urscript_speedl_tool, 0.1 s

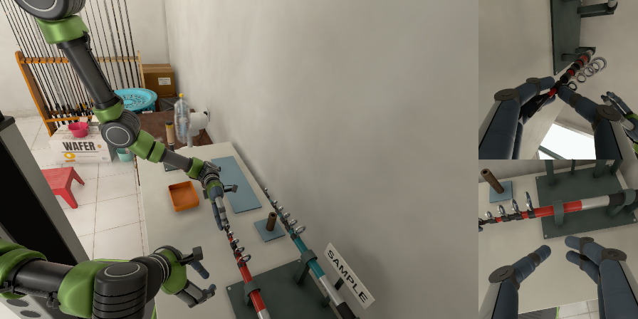R -29 571 266, 61 78 16, 29 -2 -96, 19, tips 0 -19 146, 12 17 146, -12 17 147. L 7 656 496, 33 42 -84, 5 -90 -43, 2, tips 0 7 142, 12 -13 146, -12 -10 146. Base. Camera 747, 5 61 79, 100 -9 0

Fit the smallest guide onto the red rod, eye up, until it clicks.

speedl(in_tool([0.000, 0.000, 0.000, 0.00, 0.00, 0.00]), a=5) # right
rq_move(217) # right
set_thumb([0.000, 0.000, 0.000]) # right
set_index([0.000, 0.000, 0.000]) # right
set_middle([0.000, 0.000, 0.000]) # right
speedl(in_tool([0.001, 0.003, 0.008, -0.02, 0.08, 0.23]), a=5) # left
rq_move(244) # left
set_thumb([0.000, -0.011, -0.005]) # left
set_index([0.000, 0.000, 0.000]) # left
set_middle([0.000, 0.000, 0.000]) # left
set_base([0.000, 0.000, 0.00])
